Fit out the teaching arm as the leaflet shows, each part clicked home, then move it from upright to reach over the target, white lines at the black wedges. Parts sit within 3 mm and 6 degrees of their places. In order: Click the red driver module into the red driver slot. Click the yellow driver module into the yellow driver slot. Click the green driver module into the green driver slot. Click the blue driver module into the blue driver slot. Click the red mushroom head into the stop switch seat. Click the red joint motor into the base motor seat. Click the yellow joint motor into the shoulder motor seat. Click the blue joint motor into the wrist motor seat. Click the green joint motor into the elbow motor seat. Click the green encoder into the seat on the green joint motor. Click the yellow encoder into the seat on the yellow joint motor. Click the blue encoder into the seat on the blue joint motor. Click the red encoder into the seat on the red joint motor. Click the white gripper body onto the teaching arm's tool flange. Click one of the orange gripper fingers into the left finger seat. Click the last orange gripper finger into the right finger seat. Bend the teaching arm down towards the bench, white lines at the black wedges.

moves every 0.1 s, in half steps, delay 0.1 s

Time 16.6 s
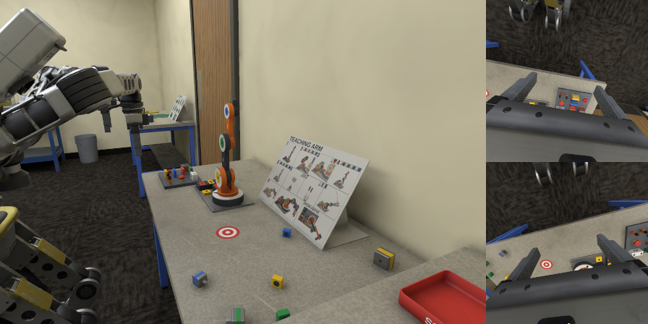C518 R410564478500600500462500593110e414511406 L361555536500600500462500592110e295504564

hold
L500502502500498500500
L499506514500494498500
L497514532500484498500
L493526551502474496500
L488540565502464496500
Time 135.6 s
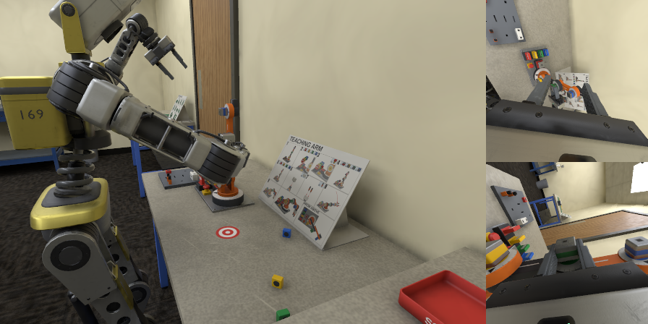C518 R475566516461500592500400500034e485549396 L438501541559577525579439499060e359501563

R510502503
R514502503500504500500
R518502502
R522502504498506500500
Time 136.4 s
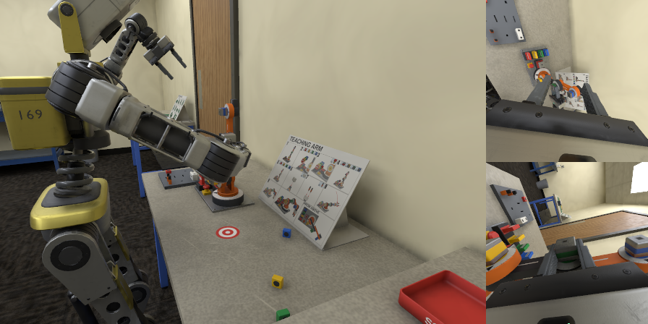C518 R475566516460500592500400500034e485548397 L437500541559576526579439499060e359501562

hold
R514502503500504500500
R496500500500500500500
R492500499500498500500
R492500499
hold
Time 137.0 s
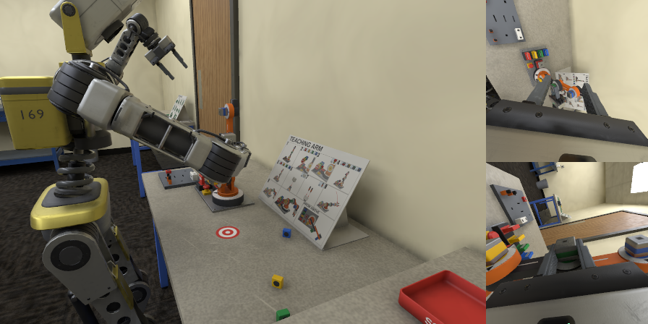C518 R475566516460500592500400500034e485548397 L438501541559577525579439499060e359501563

hold
R500500500500500500500
hold
hold
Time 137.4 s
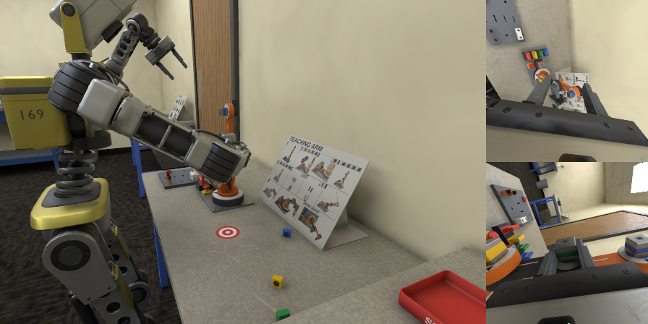C518 R475566516460500592500400500034e485548397 L438501541559577525579439499060e359501562

hold
R498500500500500500521
hold
hold
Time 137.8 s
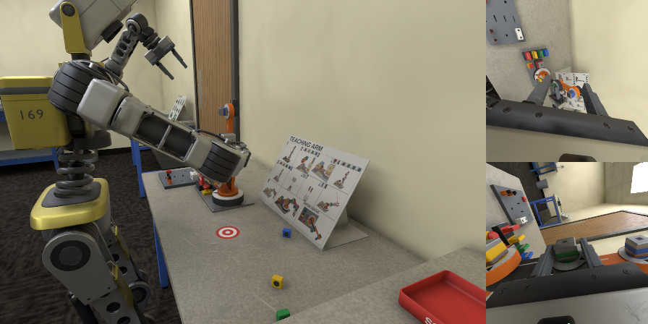C518 R475565516460500592500400499055e485548397 L438501541559577525579439499060e359501562

hold
R502500498
R507502473500498498500
R517506444497498494500
R526518415490498481500
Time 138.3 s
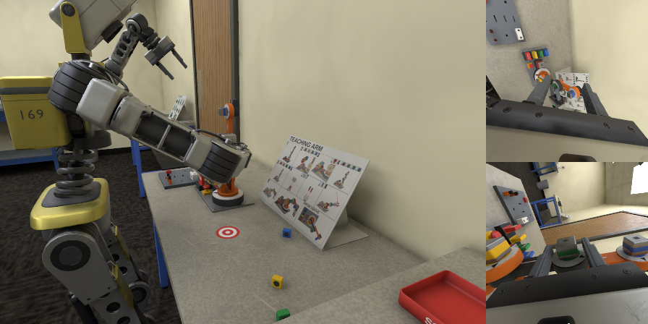C518 R477566511460501592498400500055e486547392 L438501541559577525579439499060e359501563

R532530398480496464500
R534538392475492454500
R533544390473490454500
R533546388473488454500
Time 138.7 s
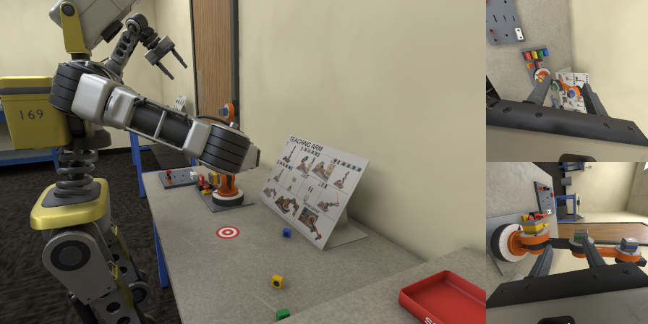C518 R483574488460528587469406515055e491533374 L438501541559577525579439499060e359501562

R533546388473486454500
R533546386474484456500
R535546386474482456500
R535544386472478459500e487454453
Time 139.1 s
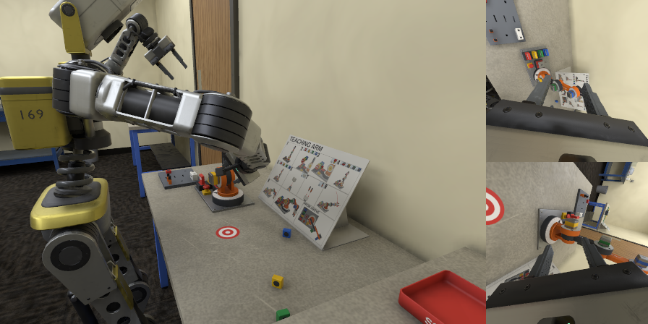C518 R490583464465556576438426526055e490520361 L438501541559577525579439499060e359501562

R535544386470476459500
R535544384470474461500
R535544382470474463500
R537544382468472465500
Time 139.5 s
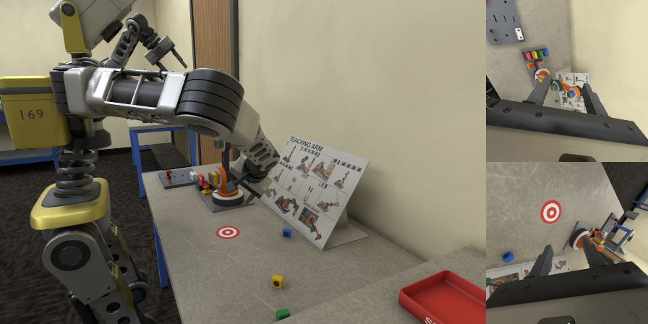C518 R498592439473578556416453526055e487512352 L438501541559577525579439499060e359501562

R537542382467470467500
R537540382467468469500e483492472
R537540382467468471500e479510468 Le500500500
R537540382465468473500e479512472
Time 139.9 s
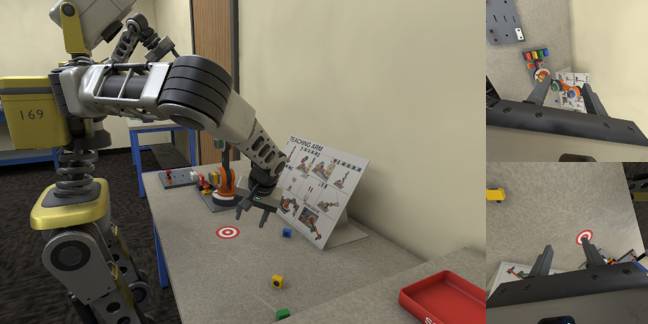C518 R505601414483594531403478513055e482511346 L438501541559577525579439499060e359501562

R536540380463466473500e480516476
R538538380461466476500e484512479
R538538380462466480500e486516485
R537536382462466484500e489512487
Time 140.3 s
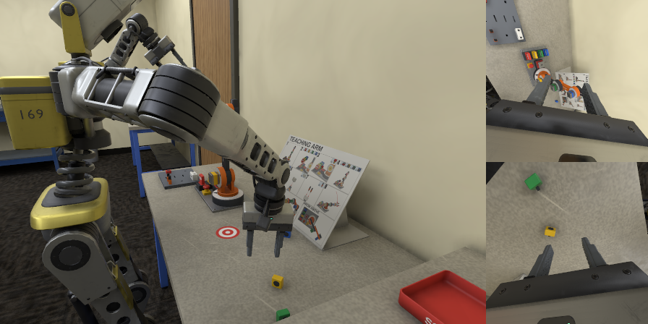C518 R513609389496600502400496492055e478514341 L438501541559577525579439499060e359501562

R535538384460466486500e491520493
R531542403467472487500
R523544427475480492500
R514532458485488495500
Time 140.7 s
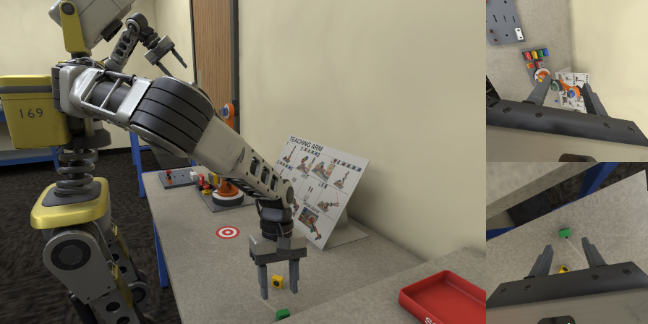C518 R519618368506598479404500472055e478518340 L438501541559577525579439499060e359501562

hold
hold
hold
R500500500
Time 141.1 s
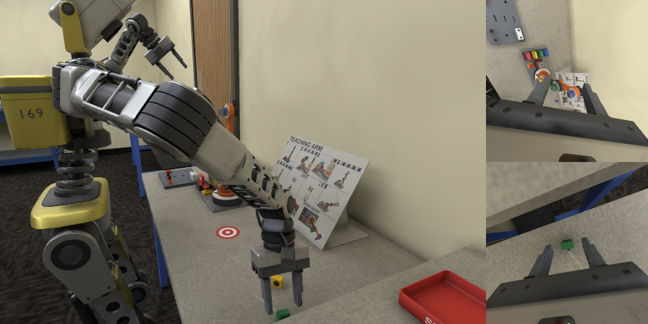C518 R520620366507597477404500470055e478519341 L438501541559577525579439499060e359501562

hold
R500508500
R502528498500502500500
R502542496
R501540494
R502528496
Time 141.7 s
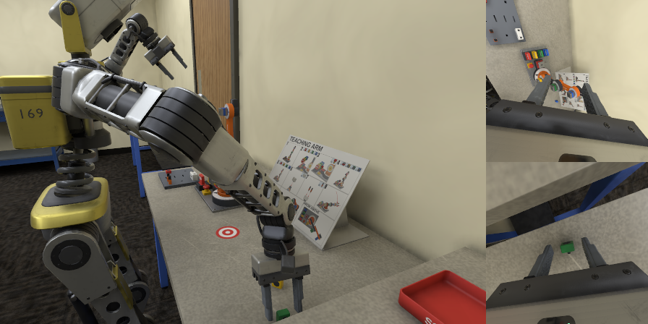C518 R520626366507597477404500471055e480522344 L438501541559577525579439499060e359501562

hold
R502502500
hold
hold
R500500500500500500460
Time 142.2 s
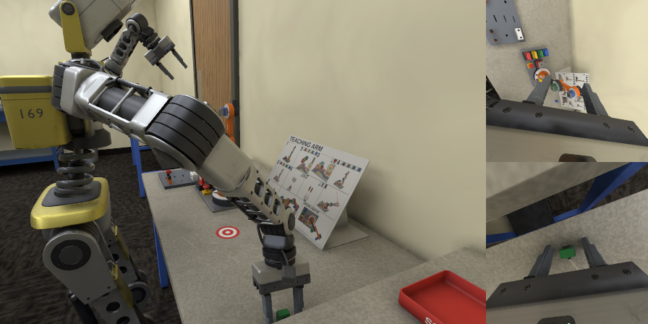C518 R520628365507597477404500471055e480523344 L438501541559577525579439499060e359501562

R500500500500500500460
R500500500500500500460
R500500500500500500490
R500500500500500500490
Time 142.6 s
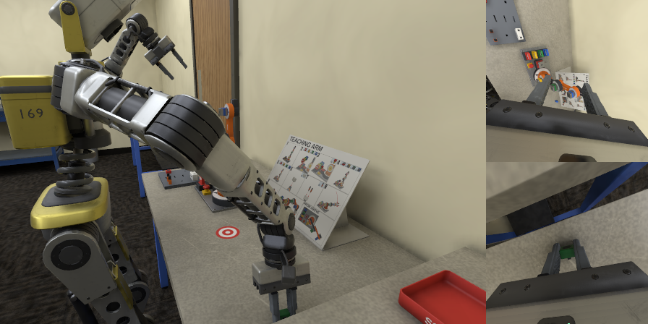C518 R520628365507597477404500471025e480523344 L438501541559577525579439499060e359501562

R500500500500500500490
R498492504502502500500
R492474517504504502500
R484458538511508507500
R471452569519518514500
R459456594526524520500
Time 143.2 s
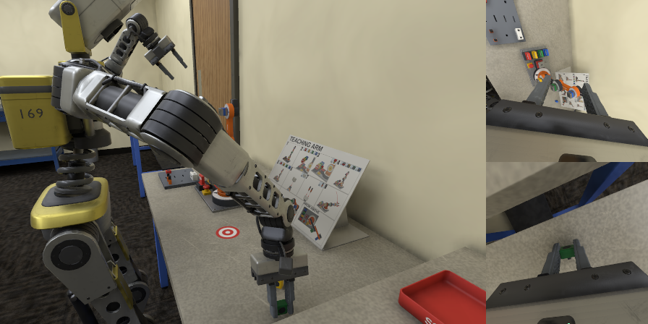C518 R518622371503598482403499476025e479520342 L438501541559577525579439499060e359501562

R454460607530526521500e507490505
R452462609530528523500e511490511
R452462609529528525500
R451462609527528527500
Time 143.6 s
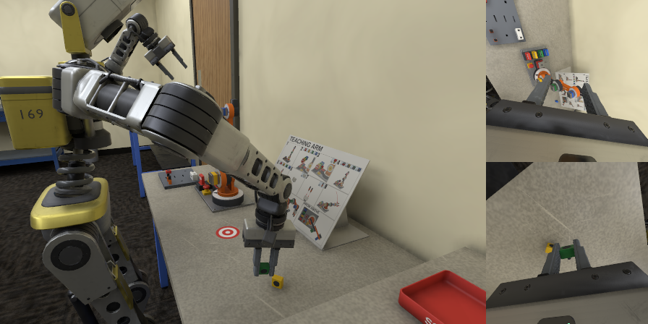C518 R508613394486599504401486494025e480518344 L438501541559577525579439499060e359501562

R451460609525526528500
R452460609525526528500
R454460609525526530500
R452458609523524532500
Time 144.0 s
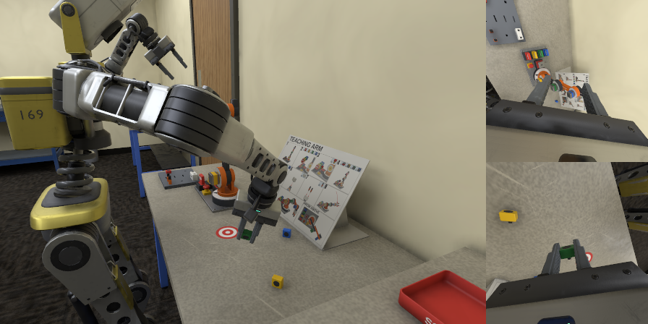C518 R498605417469591527406466509025e483520348 L438501541559577525579439499060e359501562

R454458609523524534500
R454458609521524534500
R454458607521522534500
R454456607519520534500
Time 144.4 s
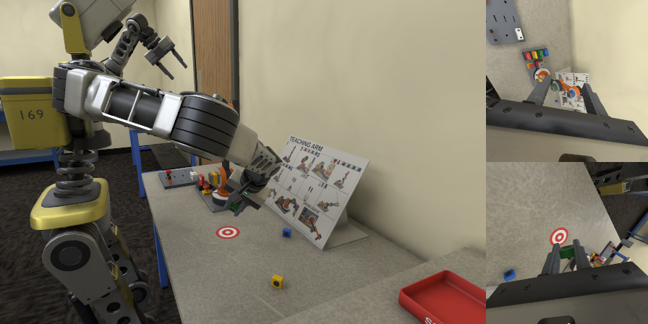C518 R488595441455576547420442517025e487525356 L438501541559577526579439499060e359501562

R456454605520520536500e514522543
R456454605520520538500
R456456605518518538500
R456456605518516538500
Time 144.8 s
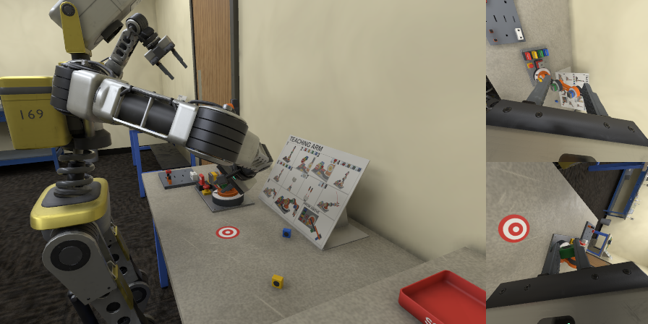C518 R478586463445554564442420517025e490530366 L438501541559577525579439499060e359501562

R458454605518514540500
R458454605518512540500
R458454605516512541500e497538571
R460454602516510541500e498528577
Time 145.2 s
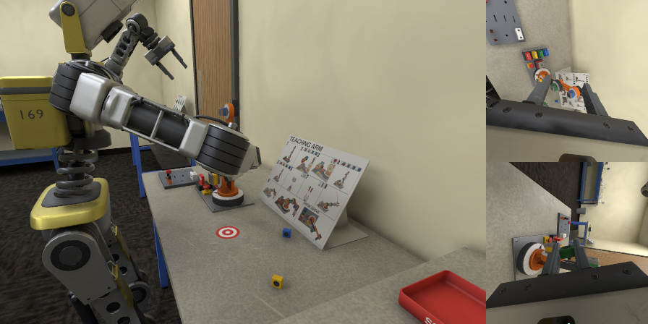C518 R469576486439527574470405510025e490540380 L438501541559577526579439499060e359501562

R466456600516508539500e490532579
R479462591513506535500
R501474568508504523500
R516486541505502512500
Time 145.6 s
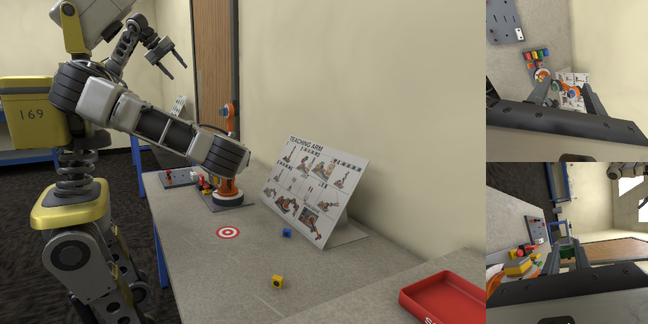C518 R463567507438503579498400501025e487546396 L438501541559577526579439499060e359501562

R514494517
hold
hold
R500500500
R504500504
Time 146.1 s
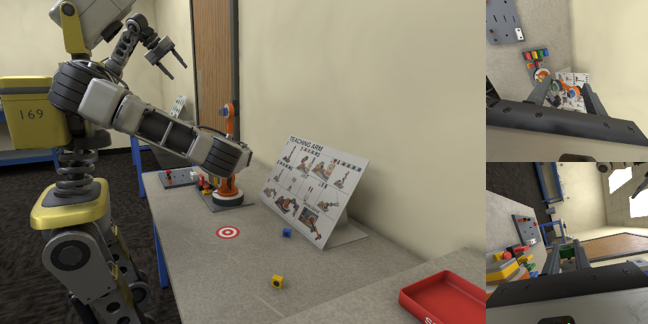C518 R465566510439500579500400500025e486546398 L438501541559577525579439499060e359501562

R507500505
R509500505
R511500505
R511498505
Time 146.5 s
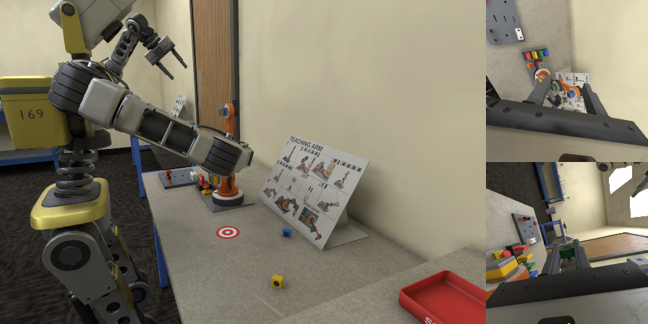C518 R466566511439500579500400500025e486546400 L438501541559577525579439499060e359501562

R511500505
R513500505500502500500
R512500503500504500500
R514500501
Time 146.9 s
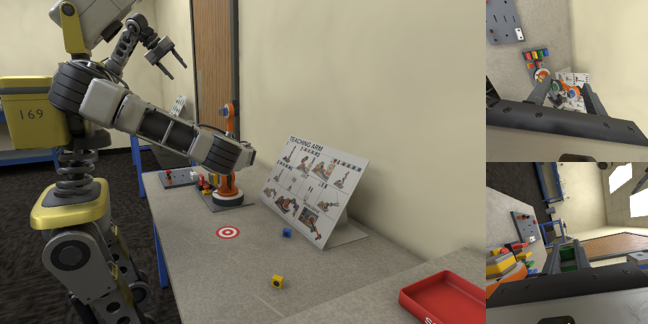C518 R468566512439500579500400500025e486546401 L438501541559577525579439499060e359501562

R518500502498504498500
R522500502498506498500
R526500503500508498500
R530500503
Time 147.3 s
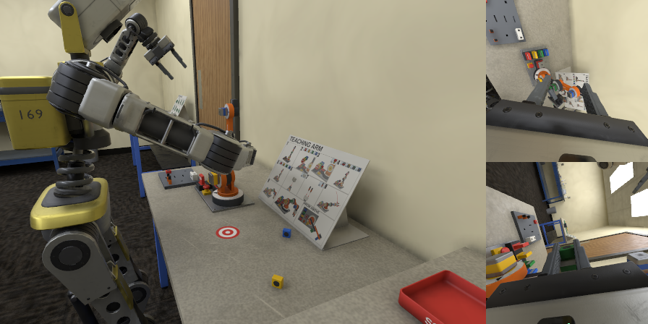C518 R468566512439501579500400501025e486545401 L437501541559577526579439499060e359501562

R535500505500510500500
R537500504
hold
hold
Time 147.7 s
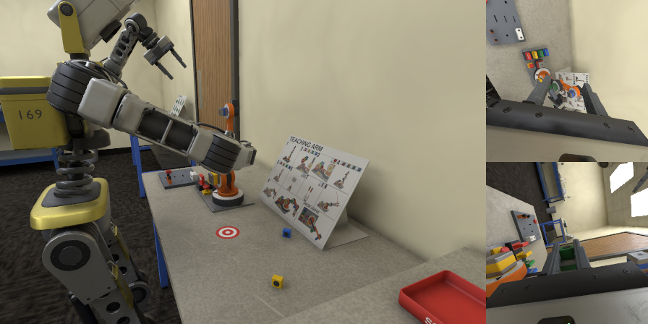C518 R468566512439502579499400501025e487545401 L437500541559576526579439499060e359501562

R514500501502504500500
R496500498500500500500
R492500499500498500500
hold
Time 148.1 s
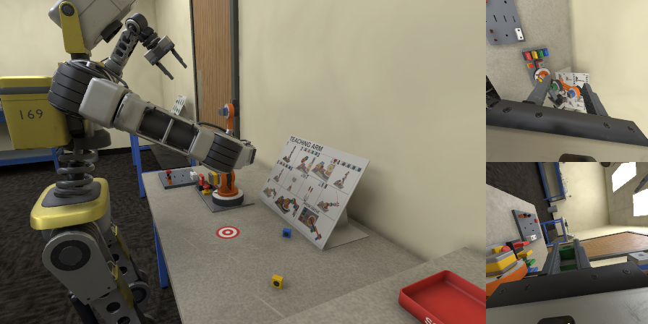C518 R468566512439502580499400502025e487544401 L438501541559577525579439499060e359501563

R492500499
hold
R500500500500500500500
hold
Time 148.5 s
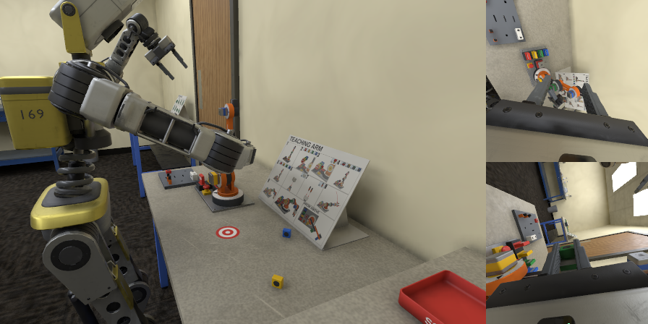C518 R468566512439502580499400502025e487544401 L438501541559577525579439499060e359501562

hold
hold
R498500500500500500531
hold
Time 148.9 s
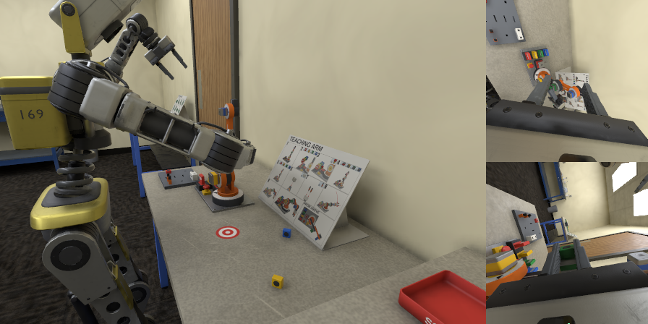C518 R468566512440502580499400502043e487544401 L438501541559577525579439499060e359501562

hold
hold
R500500498
R499506474498498496500
R500514444495500488500
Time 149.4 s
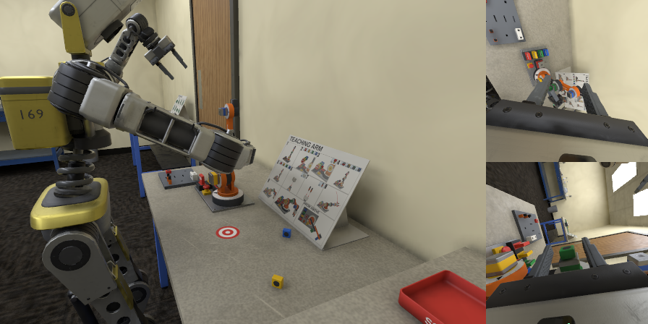C518 R468566510439503579498400502056e487544399 L438501541559577525579439499060e359501562

R514526420490502479500
R529538407483504472500e522452417
R539544402481504468500e520438420
R543544401481502468500
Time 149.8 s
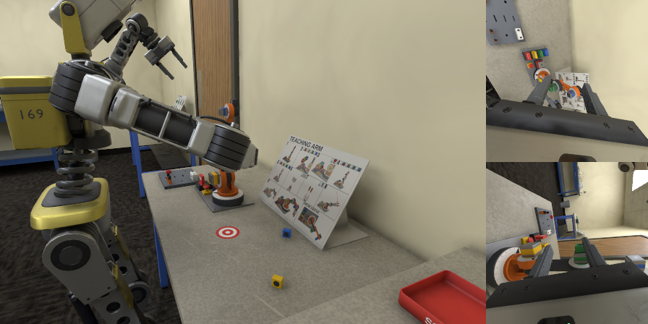C518 R473573491444523580479403513056e492535381 L438501541559577525579439499060e359501562

R545546401481502468500
R545546401479500466500
R545546401479500466500
R545544401479498468500
